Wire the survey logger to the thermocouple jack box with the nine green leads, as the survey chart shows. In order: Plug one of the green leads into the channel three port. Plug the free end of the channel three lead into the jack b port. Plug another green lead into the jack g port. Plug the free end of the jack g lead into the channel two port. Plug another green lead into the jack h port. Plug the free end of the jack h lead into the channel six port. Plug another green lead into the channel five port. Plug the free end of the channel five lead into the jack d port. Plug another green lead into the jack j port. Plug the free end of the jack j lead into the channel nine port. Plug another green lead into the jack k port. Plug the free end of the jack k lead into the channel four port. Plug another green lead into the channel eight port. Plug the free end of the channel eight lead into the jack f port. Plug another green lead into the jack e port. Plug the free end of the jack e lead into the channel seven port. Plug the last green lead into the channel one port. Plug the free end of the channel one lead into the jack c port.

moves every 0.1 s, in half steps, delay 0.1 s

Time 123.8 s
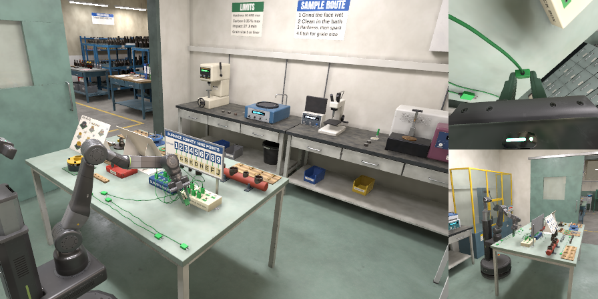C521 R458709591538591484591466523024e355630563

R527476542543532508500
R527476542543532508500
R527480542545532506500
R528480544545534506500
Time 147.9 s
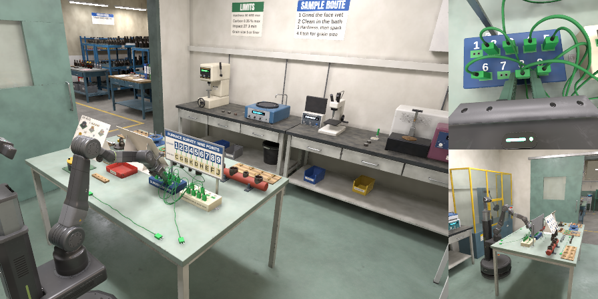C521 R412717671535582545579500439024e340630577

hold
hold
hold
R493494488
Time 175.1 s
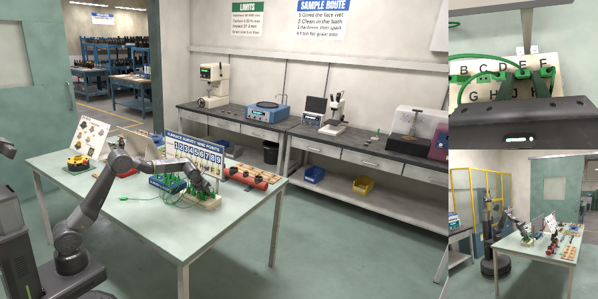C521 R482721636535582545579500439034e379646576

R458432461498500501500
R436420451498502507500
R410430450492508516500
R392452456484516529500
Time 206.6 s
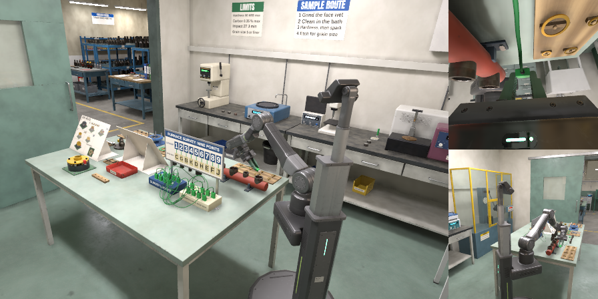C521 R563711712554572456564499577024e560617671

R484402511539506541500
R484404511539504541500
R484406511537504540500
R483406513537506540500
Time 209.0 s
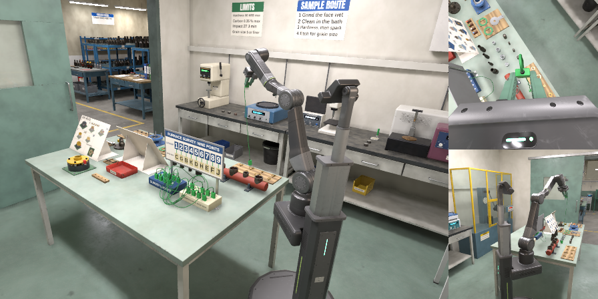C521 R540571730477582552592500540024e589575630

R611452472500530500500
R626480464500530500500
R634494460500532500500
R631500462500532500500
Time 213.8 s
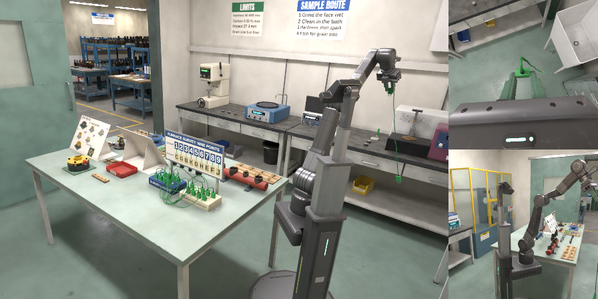C521 R739566674546582534560499420024e645573621

hold
hold
hold
hold
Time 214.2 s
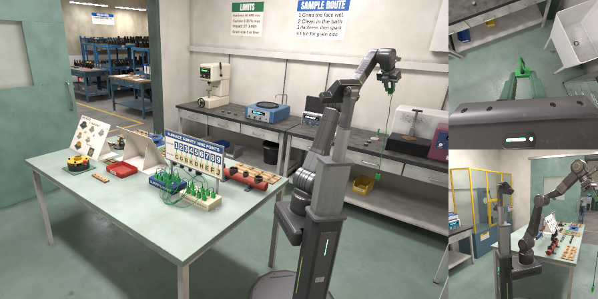C521 R739566674546582534560499420024e645573621

hold
hold
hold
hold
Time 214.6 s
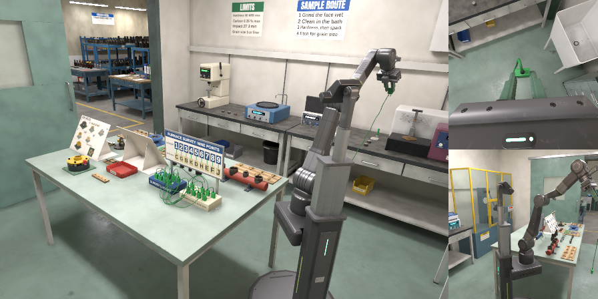C521 R739566674546582534560499420024e645573621

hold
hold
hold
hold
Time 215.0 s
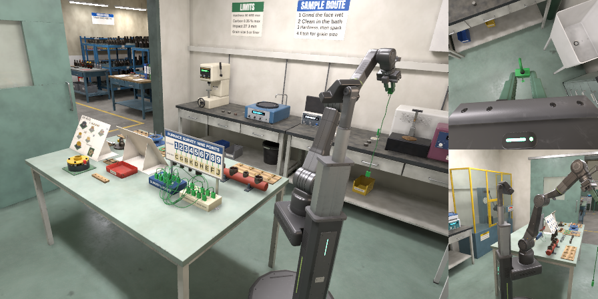C521 R739566674546582534560499420024e645573621

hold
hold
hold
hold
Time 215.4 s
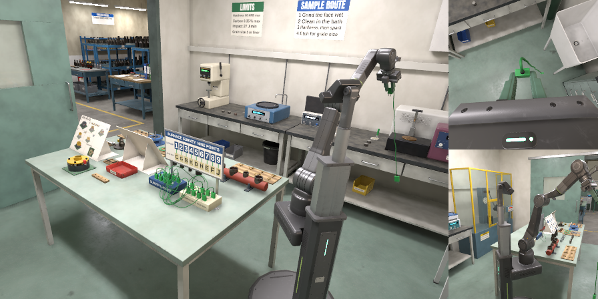C521 R739566674546582534560499420024e645573621

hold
B498502499
B493505498
B488510497
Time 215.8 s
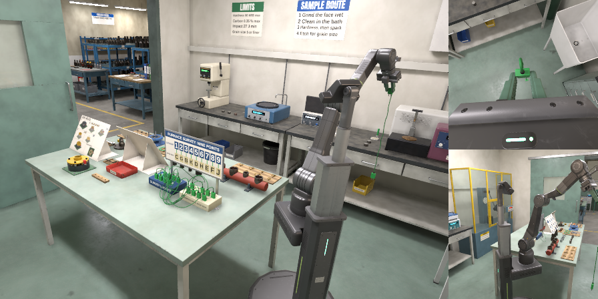C521 R739566673546582534560499420024e645573621

B483514497
B478519495
B473523494
R497498497502500501500 B468526492
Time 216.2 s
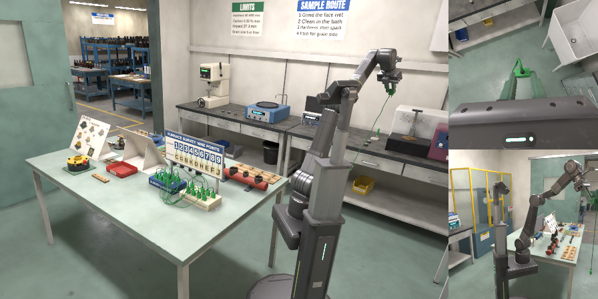C521 R735566663547582533559499419024e640573613

B464529492
R499498496 B460533491
B457537490
B454539489
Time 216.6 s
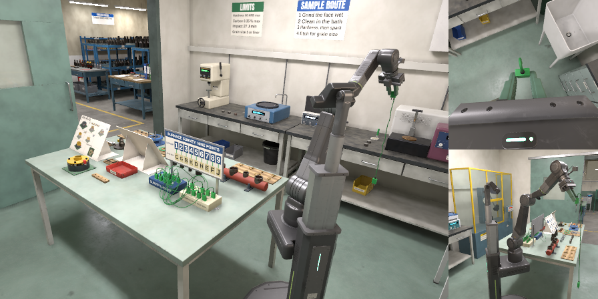C521 R726566642547582533557500418024e632573595

B451541488
B448543488
B446545487
B445547487
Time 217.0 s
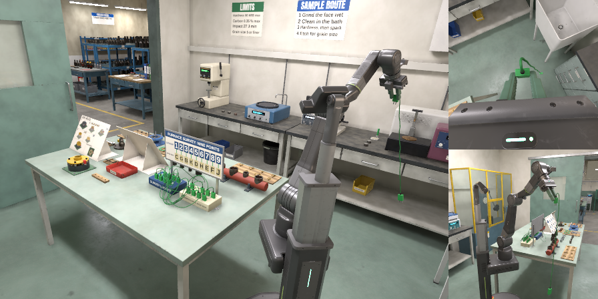C521 R714566614548582531554500416024e618573571

B444548487
B443548487
B443547486
B444547486
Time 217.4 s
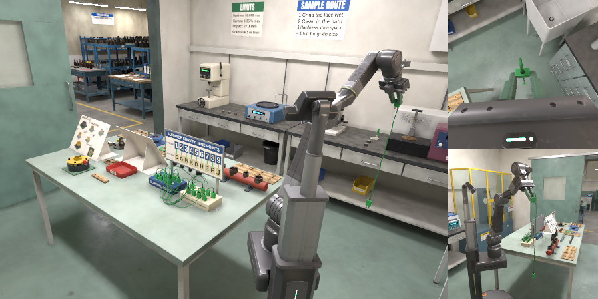C521 R699566582549582529550500414024e602573544

B445547487
B446546487
B448544488
B450542488
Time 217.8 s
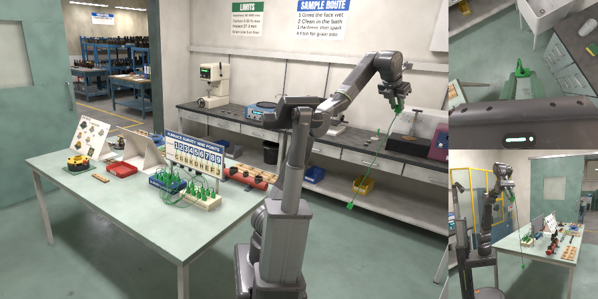C521 R683566553551582527547500412024e584573518

B453539489
B456537490
B459534491
B463531491
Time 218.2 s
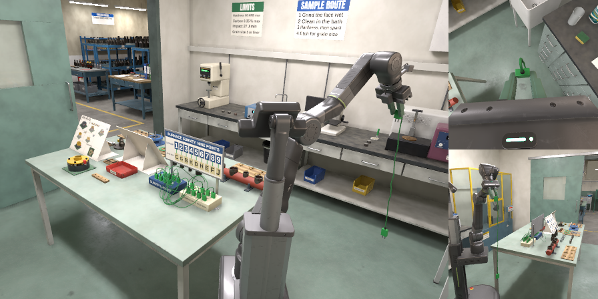C521 R669566528551582526544500410024e569573496

B468527492
B472523493
B477519495
B482515496
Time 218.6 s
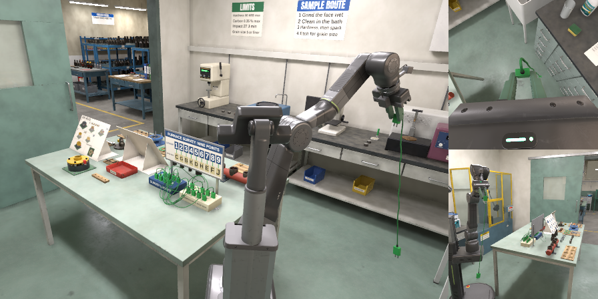C521 R659566512552582524542500409024e558573482

B487511497
B491507498
B496503498
B497505496
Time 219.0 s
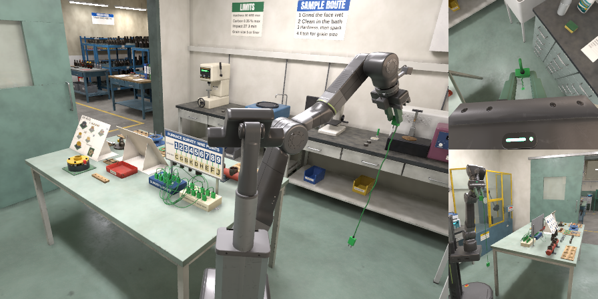C521 R655566506552582524541500409024e553573475

B494513490
B489524483
B485533476
B482541470
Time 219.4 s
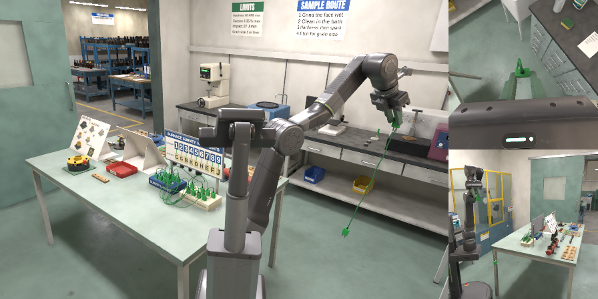C521 R651566499553582522538500407024e548573472

B479547465
B477553461
B475558458
B473562455
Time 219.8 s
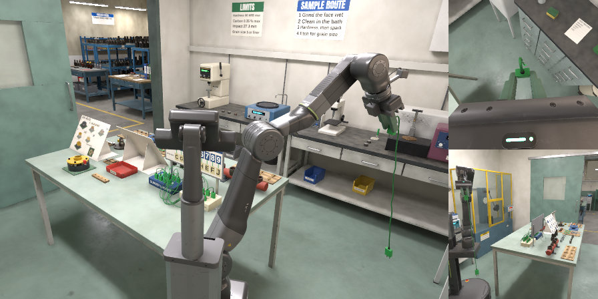C521 R634566476555582516528500404024e530573461

B472563454
B473563453
B473562454
B474559456
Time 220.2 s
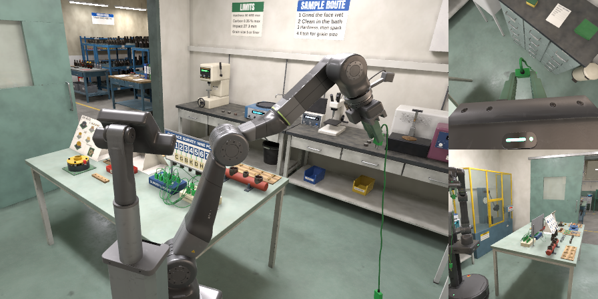C521 R609566449557582508514500401024e505573450

B476555460
B478550464
B481543468
B484535474
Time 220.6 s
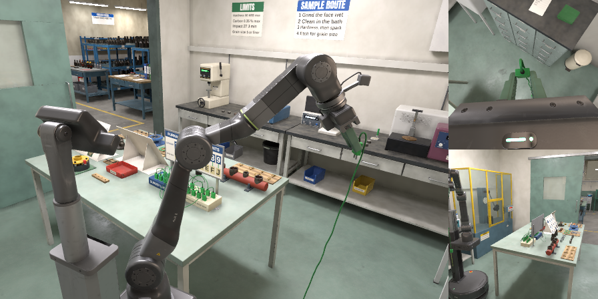C521 R586566430557582502503500400024e482573442

B488526480
B492517487
B496508494
B499506498
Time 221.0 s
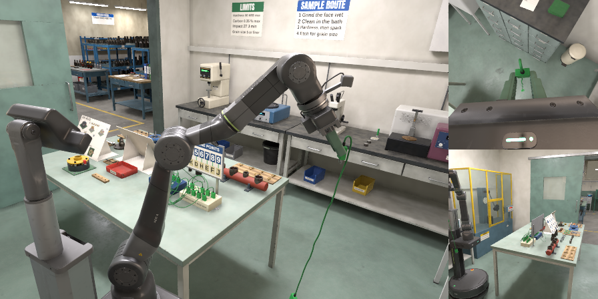C521 R575566423558582499497500400024e469573440

B500511498
B501521495
B500531493
B500540491
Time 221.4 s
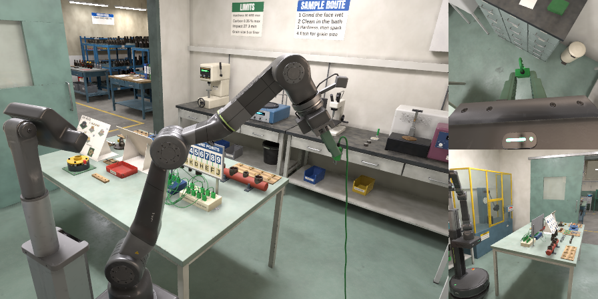C521 R570566424557582498496500400024e465573442

B500548489
B501555487
B501560486
B501564486
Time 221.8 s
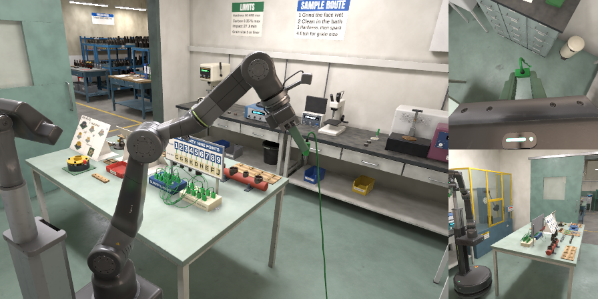C521 R551566430557582496493500400024e448573450

B501568485
B501570484
B502570484
B502568484
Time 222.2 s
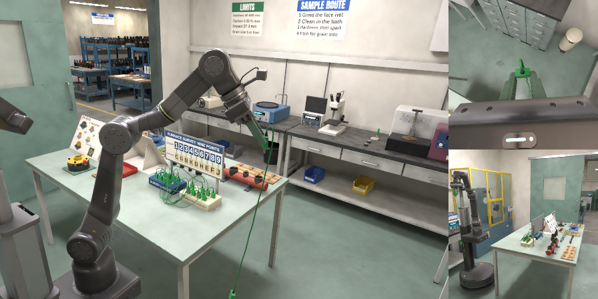C521 R525566438557582493488500401024e424573463

B501566485
B501562486
B501557487
B501551488
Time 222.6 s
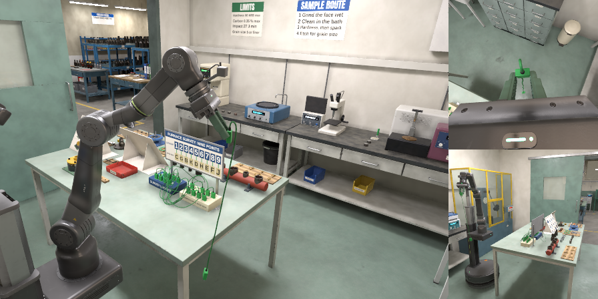C521 R502566448557582491484500401024e402573477

B500543490
B500535492
B500526494
B500516496
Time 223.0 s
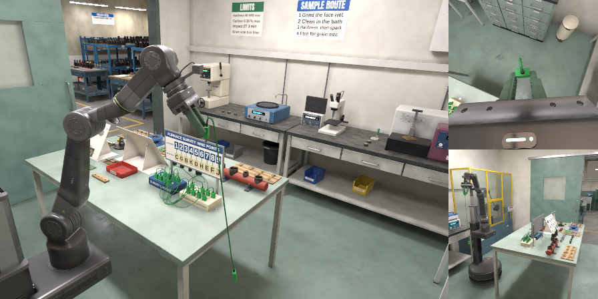C521 R487566454556582489481500402024e387573487

hold
hold
hold
hold
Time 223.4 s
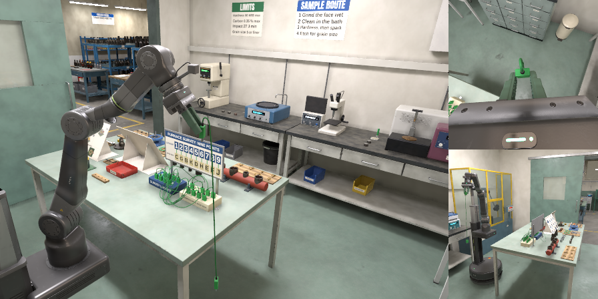C521 R485566455556582489481500402024e383573489

hold
hold
hold
hold
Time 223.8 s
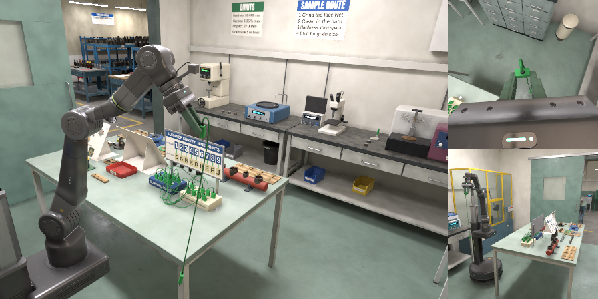C521 R485566455556582489481500402024e383573489

E499488
E498468
E497453
E497455
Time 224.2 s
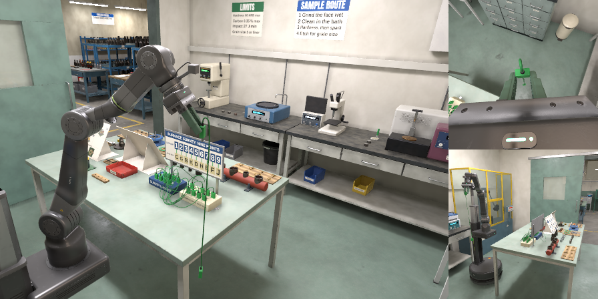C521 R485566455556582489481500402024e383573489

hold
hold
hold
hold
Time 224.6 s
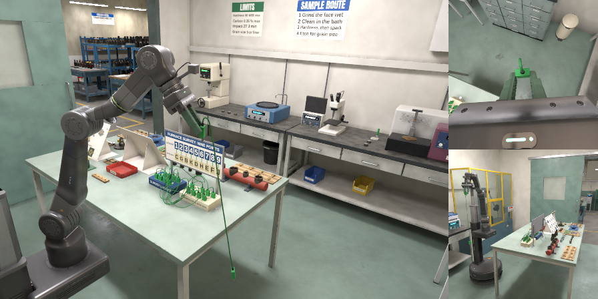C521 R485566455556582489481500402024e383573489

hold
hold
hold
hold
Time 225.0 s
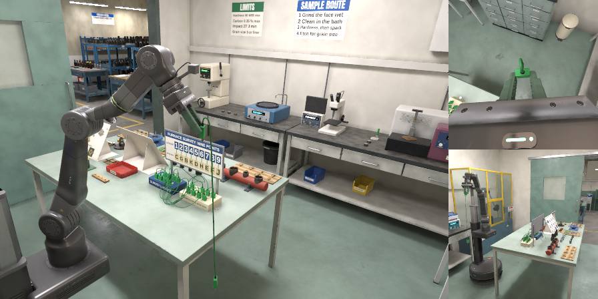C521 R485566455556582489481500402024e383573489

hold
hold
hold
hold
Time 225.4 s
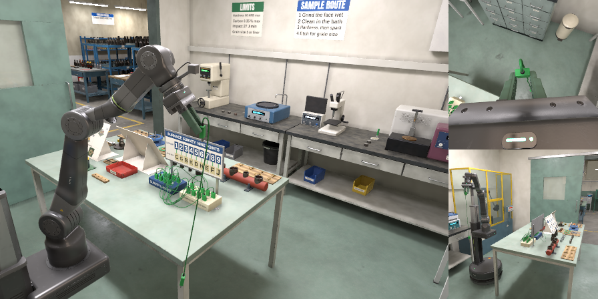C521 R485566455556582489481500402024e383573489

hold
hold
hold
hold
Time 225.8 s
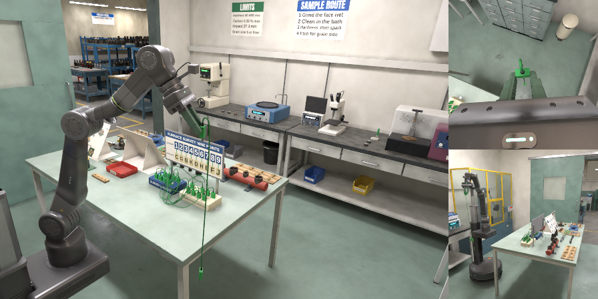C521 R485566455556582489481500402024e383573489

hold
R483508531
R469518562
R453522590500498500500
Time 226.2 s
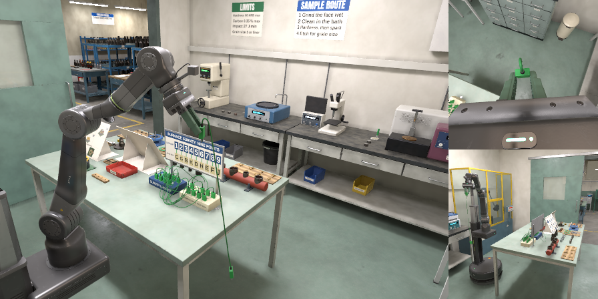C521 R484568459556582489481500402024e381572491

R447528600500494500500
R446532606500492500500
R445532608500492500500
R446532610501490502500
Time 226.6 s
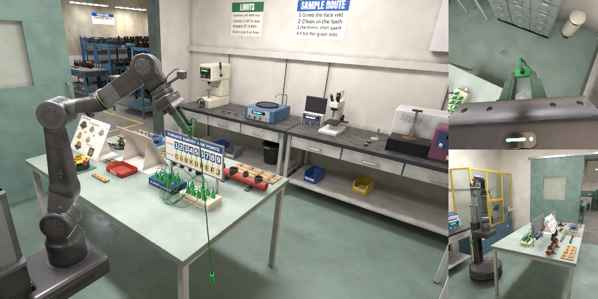C521 R473574480557582491484500401024e360567496

R446532610501486502500
R445532608502484499500
R443532609502484499500
R444532611501482502500
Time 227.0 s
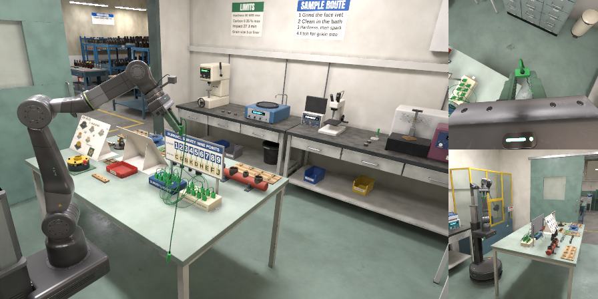C521 R462581504558582496494500400024e344566495

R447532612501482502500
R448532609503482501500
R446532610503482501500
R446534610500482500500
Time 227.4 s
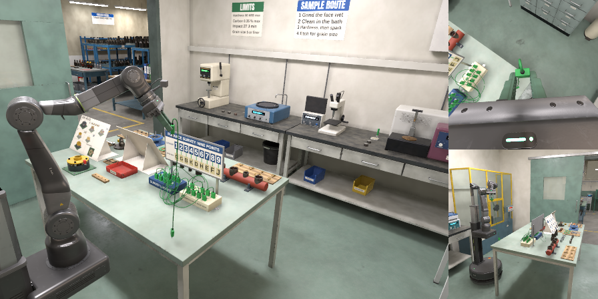C521 R450588527558582504507500400024e337567490

R448536609500482500500
R448542606501480502500
R449550604501480502500
R450560601501482502500
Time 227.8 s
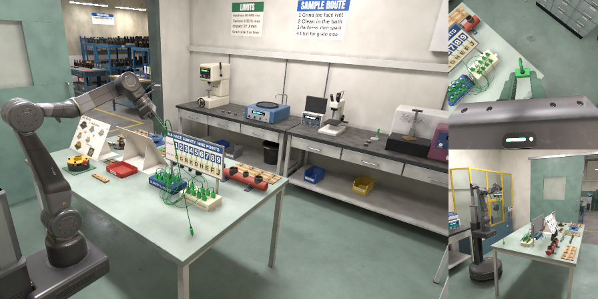C521 R439597550557582511520499402024e337567485

R451568595503482501500
R453576590503482501500
R455580586501482502500
R456584583500482500500
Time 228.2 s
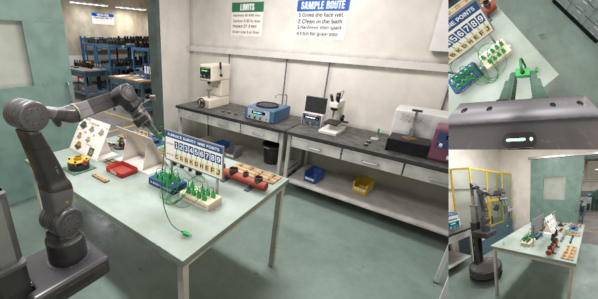C521 R428612570555582518532500405024e340567486

R458586582500482500500
R457586581501482502500
R457588581501482502500
R457586581501482502500
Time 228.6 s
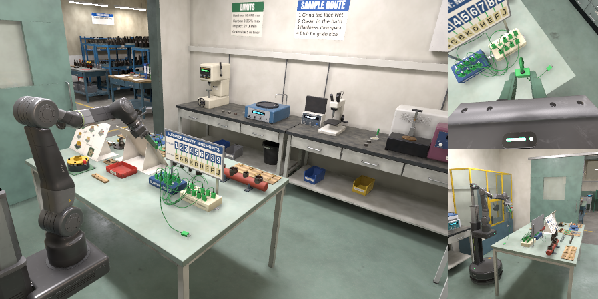C521 R419630587552582525544500410024e345567492

R457586581501482502500
R458586582500482500500
R460584586500482500500
R464578593501482502500
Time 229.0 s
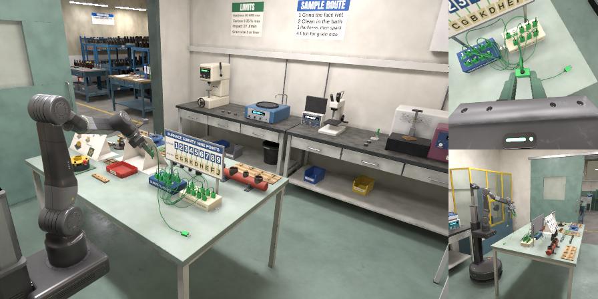C521 R409649604548582531555499417024e348567505

R469572599501482502500
R476562606500482500500
R484554611502482499500
R489544617503482501500
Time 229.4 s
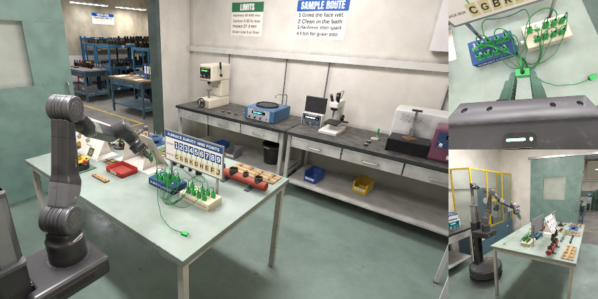C521 R403663626544582537566499425024e351571525

R496536620501482502500
R499532621500484500500
R500530620502486499500
R500530620502488499500
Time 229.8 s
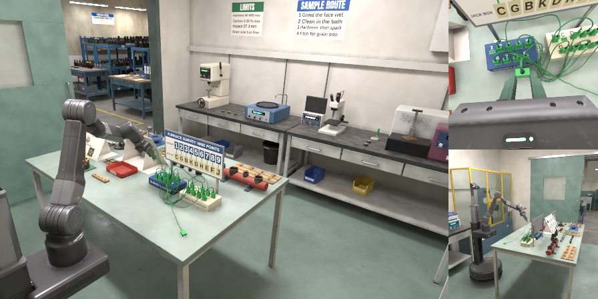C521 R401671652538582542574499433024e353580547

R500530620503490501500
R499530621503492501500
R499534618502494499500
R501550608
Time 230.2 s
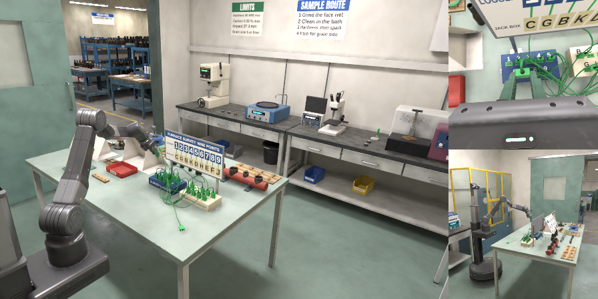C521 R400678678535582545579500438024e355594567

R502568596500498500500
R502586575
R502600552
R503602529
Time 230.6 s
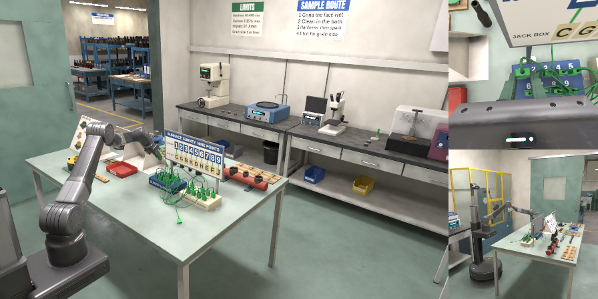C521 R400694697535582545580499439024e355614585

R503592510
R503572501503500501500
R502550496
R502526496
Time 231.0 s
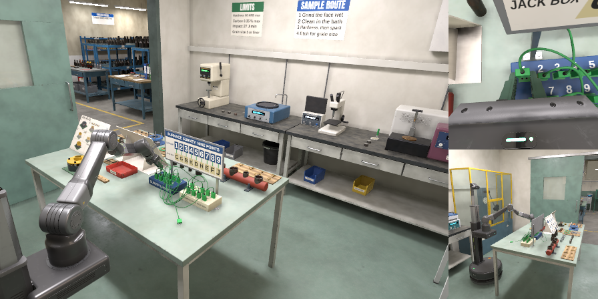C521 R400712699535582546580500439024e356626592

hold
hold
R501498497
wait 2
R501496497
R501496495
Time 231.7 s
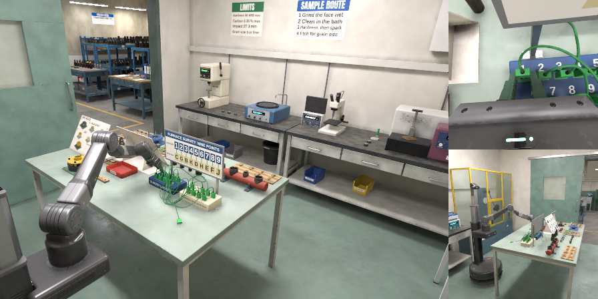C521 R400715699535582546580500439024e356628592

hold
hold
hold
R498506497
R495514496
